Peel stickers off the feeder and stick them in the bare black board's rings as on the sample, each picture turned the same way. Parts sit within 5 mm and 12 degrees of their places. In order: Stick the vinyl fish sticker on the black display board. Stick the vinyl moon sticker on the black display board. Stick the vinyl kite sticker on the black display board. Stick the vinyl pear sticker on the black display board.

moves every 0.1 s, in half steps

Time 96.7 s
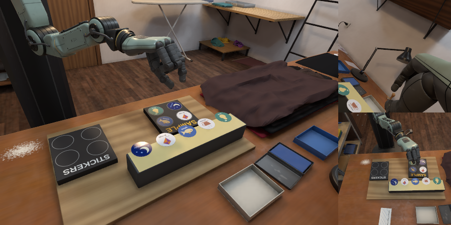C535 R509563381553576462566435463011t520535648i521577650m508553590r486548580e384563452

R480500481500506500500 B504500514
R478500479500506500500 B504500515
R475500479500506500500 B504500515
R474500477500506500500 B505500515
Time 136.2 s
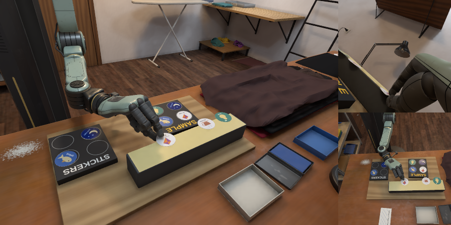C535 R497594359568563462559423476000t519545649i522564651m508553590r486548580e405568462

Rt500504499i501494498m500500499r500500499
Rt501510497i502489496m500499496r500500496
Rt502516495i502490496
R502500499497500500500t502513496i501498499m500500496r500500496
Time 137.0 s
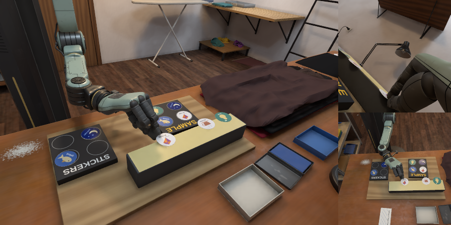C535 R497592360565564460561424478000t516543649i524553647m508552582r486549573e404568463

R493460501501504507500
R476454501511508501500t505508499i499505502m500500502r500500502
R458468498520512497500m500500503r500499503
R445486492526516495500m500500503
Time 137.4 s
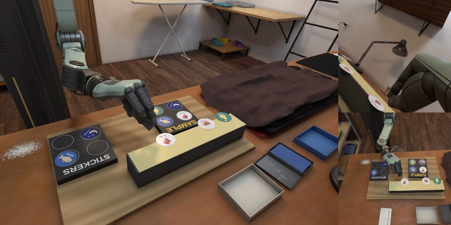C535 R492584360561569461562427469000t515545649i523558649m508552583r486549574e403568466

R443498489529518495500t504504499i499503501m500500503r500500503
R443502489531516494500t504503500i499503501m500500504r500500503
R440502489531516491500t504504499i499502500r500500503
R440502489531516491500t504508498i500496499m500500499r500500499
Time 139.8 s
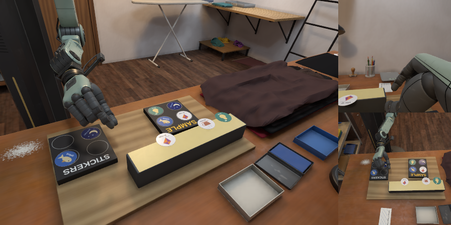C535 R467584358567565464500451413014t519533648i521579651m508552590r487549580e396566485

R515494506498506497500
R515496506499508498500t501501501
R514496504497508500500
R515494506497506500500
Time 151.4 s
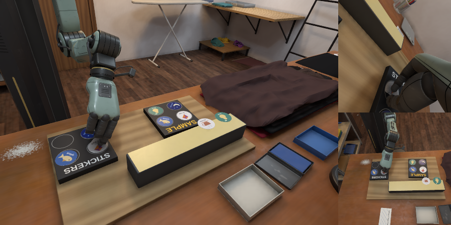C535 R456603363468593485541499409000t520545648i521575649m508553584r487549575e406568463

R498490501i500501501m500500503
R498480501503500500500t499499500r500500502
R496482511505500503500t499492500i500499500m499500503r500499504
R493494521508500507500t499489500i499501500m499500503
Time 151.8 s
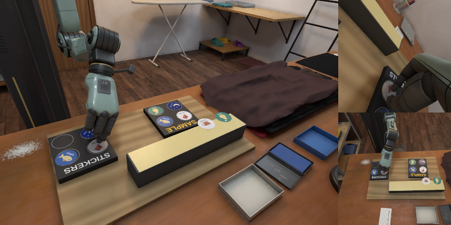C535 R455600364466593487541502409002t520543648i521576650m508553587r487549578e407568462

R497506515509500505500i500501500
R500512503509500505500
R500514497
R502508499
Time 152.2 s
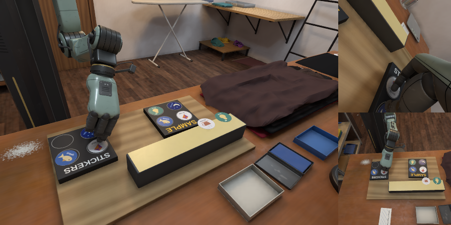C535 R455602366463593492540509409011t519535648i521577650m508553589r487548580e408567461

R501498502
R500492500i499501500
R492492493
R484498490
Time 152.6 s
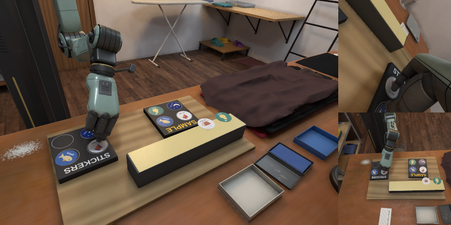C535 R454601365463593492540508409012t519534648i520578650m508553589r487548580e408567460

R487506493
R495508497
R500506500
hold
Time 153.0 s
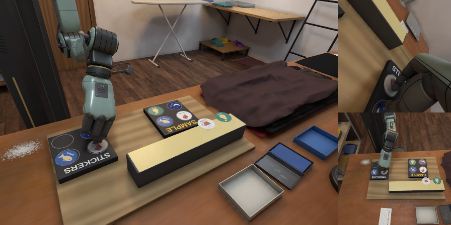C535 R452602364463593492540508409012t519534648i520578650m508553589r487548580e407567461

hold
R502474499
R508446497502500499500
R527438502498500491500
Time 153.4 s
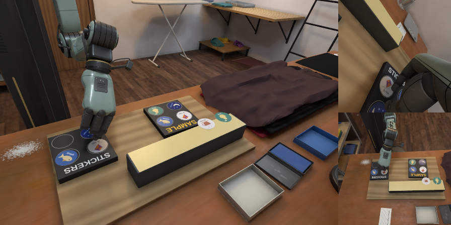C535 R453596364464593492541508409012t519534648i520578650m508553589r487548580e409567459

R546450512494502482500
R563468522490504475500
R575484530489504470500
R577494533488506469500
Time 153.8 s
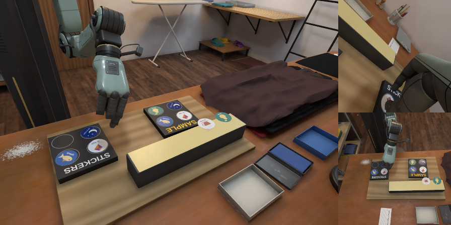C535 R467588368480597486539495408012t519534648i520578650m508553589r487548580e409567460

R577496533487508467500
R578494530485508468500
R576496532485508468500
R576498532485510468500
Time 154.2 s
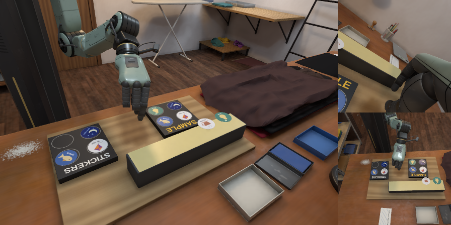C535 R486587375503597476529476407012t519534648i520578650m508553589r487548580e406568464

R573498531484512470500
R573498531483512472500
R575498530483512472500
R575498530482514471500
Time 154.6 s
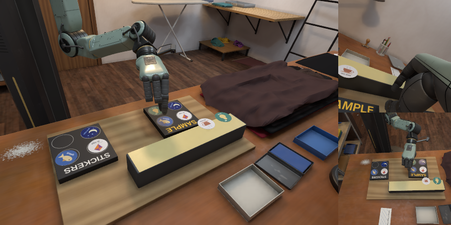C535 R503586381520590462513460409012t519534648i520578650m508553589r487548580e407568465

R574498533482514471500
R573498531483516472500
R575498530485516474500
R575500530483516475500
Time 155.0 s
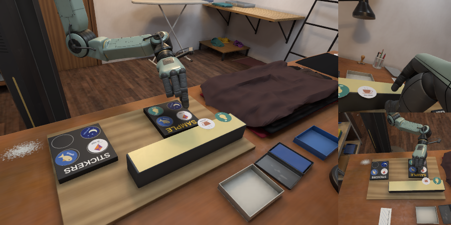C535 R520585388532579447492447416012t519534648i520578650m508553589r487548580e417567463

R572500530483518475500
R569498530484518477500
R567498526484518480500
R560500524486516483500
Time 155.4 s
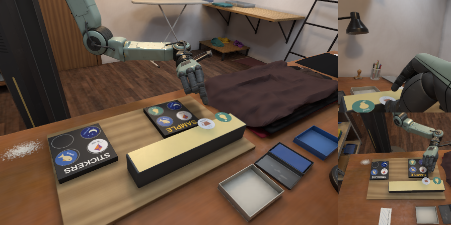C535 R536585394536564432471439426012t519534648i520578650m508553589r487548580e435562464

R552500520490514485500
R548502518490512485500
R541508513491510489500
R531518506494508492500
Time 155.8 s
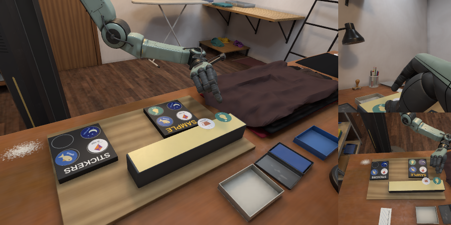C535 R547585398536554424457437436012t519534648i520578650m508553589r487548580e453555465

R522526503495508494500
R514520502498506497500
hold
hold
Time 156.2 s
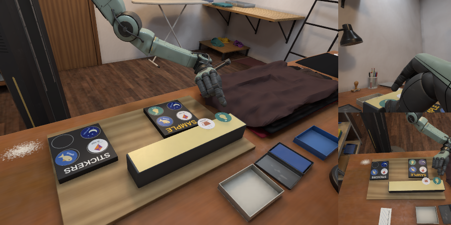C535 R550588398534550420452436439012t519534648i520578650m508553589r487548580e462548465

R499502498
hold
R500504497
R499514496
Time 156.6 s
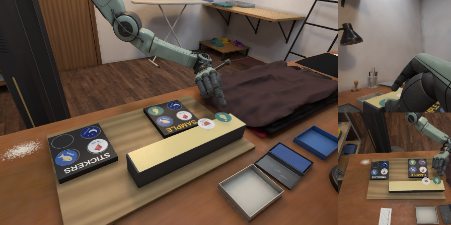C535 R550589398534551421453437439012t519534648i520578650m508553589r487548580e462548465

R498526491499500498500
R497528487
R499524486502498499500t500501500i500498500
R499516486t500504500i500495500
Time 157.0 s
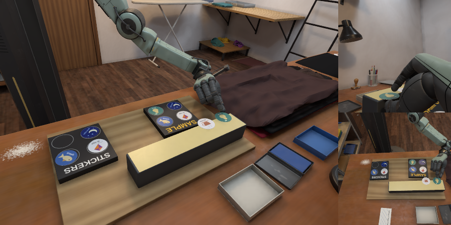C535 R550594395535550421452437439012t519534648i520578650m508553589r487548580e466546463

R499506486
Ri500495500
Rt500503500i500495500
Ri500495500
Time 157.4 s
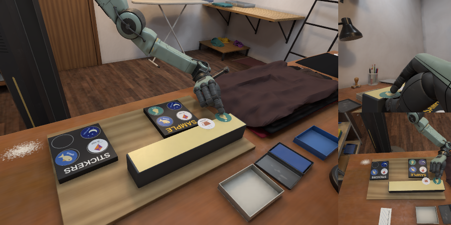C535 R550595393536550421452437439004t519539648i521571650m508553589r487548580e466545462

R498498501t500503501i501495500
R498496501t500503501i501495500
Rt500504500i501495500
Rt500506500i500495500
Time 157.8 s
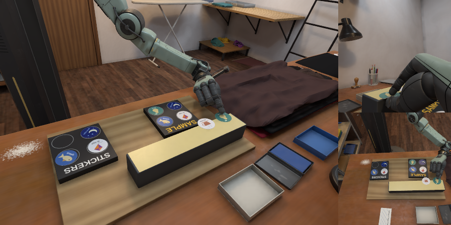C535 R549595393536550421452437438000t519542649i522565651m507553589r487548580e466546463

R501500502t500506500
Rt500506500i500499500
Rt501504499i501495499
Rt501507497i502490497m500500498r500501498
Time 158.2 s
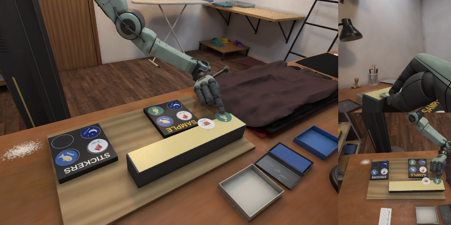C535 R550595394536550421452437439000t519546649i522565651m507553589r487548580e466546463

R499500498t501511496i502485495m501500496r500500496
hold
R500500500t501512496i502487495m500500496r500500496
R500500500i502487495m500500496r500500497
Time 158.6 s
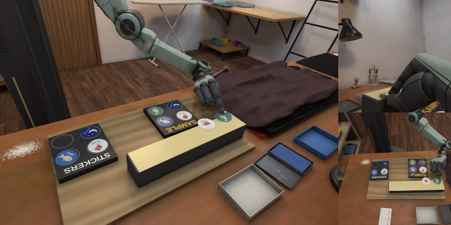C535 R549595393535550421452437439000t519547649i522562650m508553585r487548576e466546463

R499496498502500499500m500500496r500500497
R496490495502500496500i502486495m500500496r500501497
R495480497505500491500t502512496m500500496r500501497
R493470501509500488500t502510497i502489496r500501497
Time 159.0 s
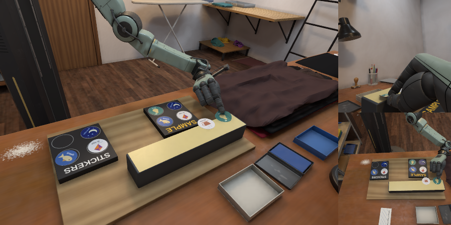C535 R549593392537551423450440437000t518546649i523560650m508553580r487549572e462549462

R484460502505498493500t504514496m500500497r500501497
R475452504503496500500t505517495m500501497r500501497
R469462499504496505500r500501498
R459478489505494509500t505514496i501493498m500501499r500502499
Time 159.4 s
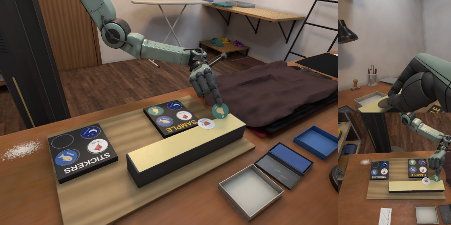C535 R544584393539554426451444433000t517546649i523559649m508554576r486551568e450556463

R445490482506490513500t505514495i501491497
R438494480507490512500t506515495
R431492480508488514500t506510496i501495498
R424492478508488517500t506510497i500497499
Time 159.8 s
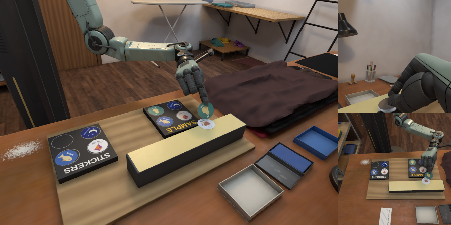C535 R531583389539563433463444426000t517546649i523558649m508554576r486552568e431564463

R416492474509488518500t506512496i500496499
R406490472512486521500t506514496
R401488471513486523500t506515495i501493497
R401488471513486523500t507515495i502491497
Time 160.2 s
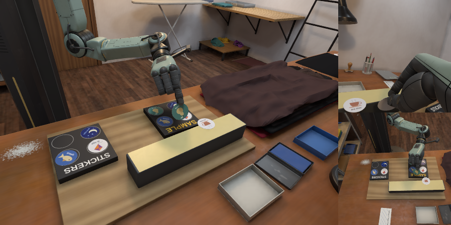C535 R510581383534575444481447417000t518547648i523560650m508554576r486552568e411567464

R404490472513486523500t507516495i502490496
R402492470511488524500
R402492470511490524500
R404490472511490524500
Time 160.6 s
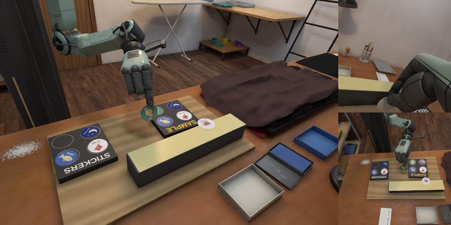C535 R488580377525586455499454411000t518548648i523560650m508554576r486552568e397568470

R404492472510490525500
R404494472507490525500
R404498472503492523500
R403504474495494522500
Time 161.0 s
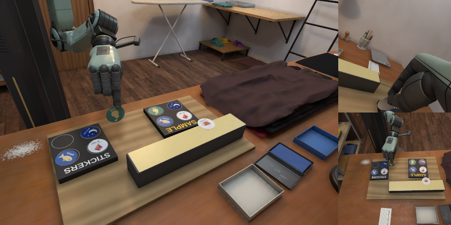C535 R466578371513592462514461409000t518548648i523560650m508554576r486552568e393567477

R403512477486494521500
R405518480478492517500
R411522484474492515500
R422524485474492513500t507514495i501489496
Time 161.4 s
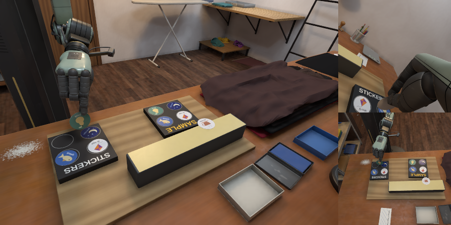C535 R444582366503586450525451417000t518548648i523560650m508554576r486552568e388564492

R430526486475492510500
R446536489479494506500
R469550494488498504500
R488544497494500502500t508515495i502490496
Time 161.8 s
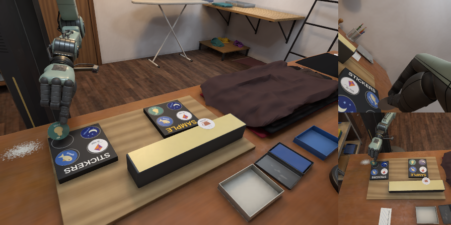C535 R433590363502579438531441426000t518548648i523560650m508554576r486552568e392561501

R496520498
hold
hold
R500500500
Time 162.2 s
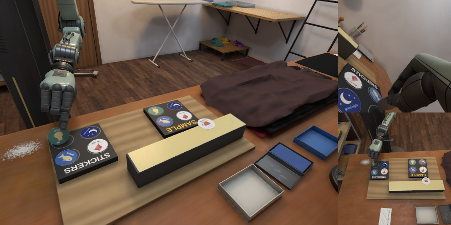C535 R432592363501578437531440426000t519548648i523561650m508554576r486552568e392561502

R504504499501504502500
R509504495500508503500
R512502493498508501500
R513502494498508501500
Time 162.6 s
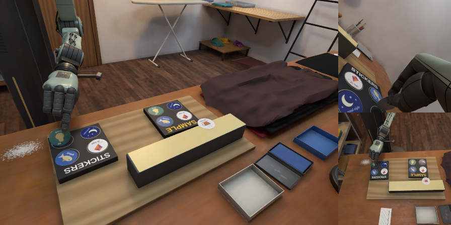C535 R434593362498578437529440425000t519548648i523561650m508554576r486552568e390562499

R509502495497508502500
R503504498
R498506501504502502500
R495504504515500506500
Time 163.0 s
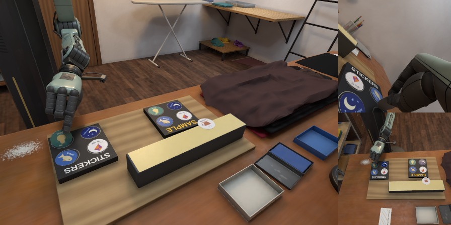C535 R434594361494578437527441424000t519548648i523561650m508554576r486552568e388562497

R495502504524498511500
R497504505528498516500
R497506505529498518500
R498508504532498518500
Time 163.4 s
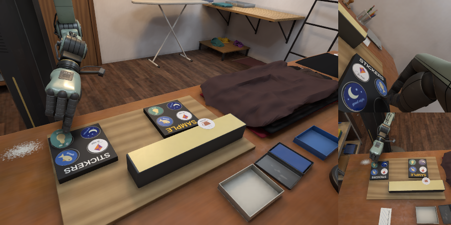C535 R433595363486587454533460415000t519548648i523561650m508554576r486552568e391564492

R498510504533500520500
R500514503532500521500
R500514500530500519500
R502516499528500519500
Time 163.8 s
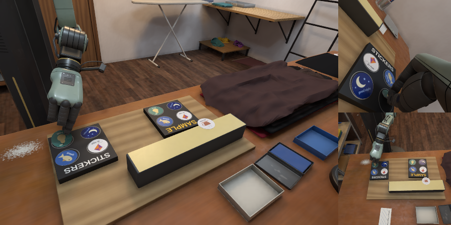C535 R432598365472593475538487408000t519548648i523561650m508554576r486552568e396567480

R502516499522500515500
R500508500513502507500
hold
R500498500501500502500
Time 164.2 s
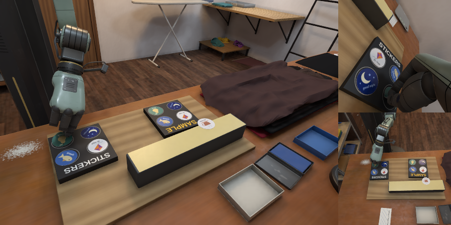C535 R432601365465593486538500407000t519548648i523561650m508554576r486552568e399567474

hold
hold
hold
hold
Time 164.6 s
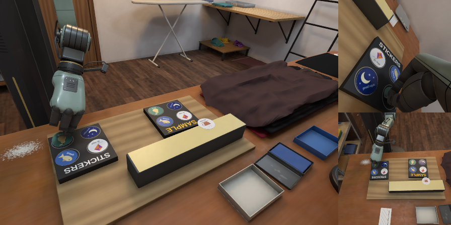C535 R432600365465592486538501407000t519548648i523561650m508554576r486552568e399567473

R500504497
R501506494
R502506496
R502506499
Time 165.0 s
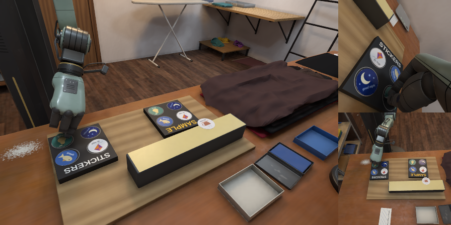C535 R432601364465592486538501407000t519548648i523561650m508554576r486552568e400567473

R500508500
hold
R498506501
R500508500t506510497i501491497
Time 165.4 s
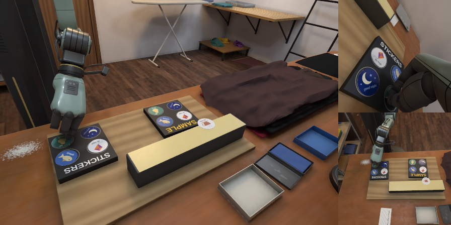C535 R432602364465592486538500407000t519548648i523561650m508554576r486552568e399567473

Rt502503499i500497499
Rt500499500i500501500
hold
Rt501499500i500502500
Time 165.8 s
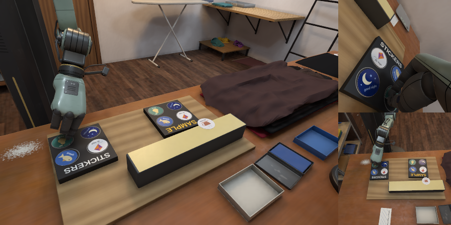C535 R432602364465592486538500407000t518547648i523561650m508554576r486552568e399567473

Rt501499500
Rt501497500i500504500
Rt501492500i499511500m500499504r500498503
Rt502487500i498517500m500499507r500497507
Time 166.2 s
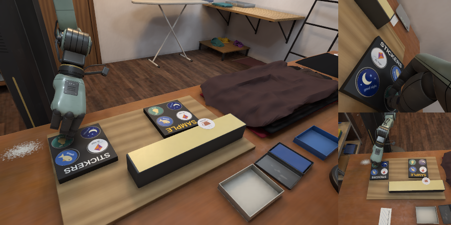C535 R432603364465592486538500407000t518545648i523563649m508554577r486552568e399567473

Rt502484500i497521500m500499509r500497508
Rt503485500i497517500r500499507
Rt503490500i497514501m500501504r500499505
Rt500501501i499505502m500500505r500500504
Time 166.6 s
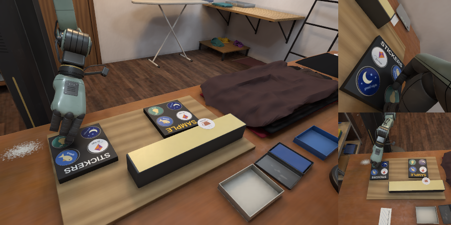C535 R432603364465592486538500407021t520528648i520583648m508553586r487549578e399567473

Rt500506501i500501502
Rt499506500i500500501r500500501
Rt499501500i500497501
Ri500496500
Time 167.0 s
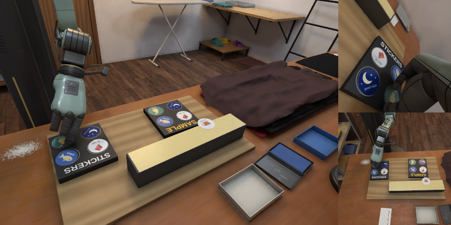C535 R432603364465592485538500408018t519530649i520582650m508552590r487548580e399567474

hold
Rt500505499i500496499
Rt501510498i501492498m500500497r500500497
Rt501515497i502487497m500499496r500500496
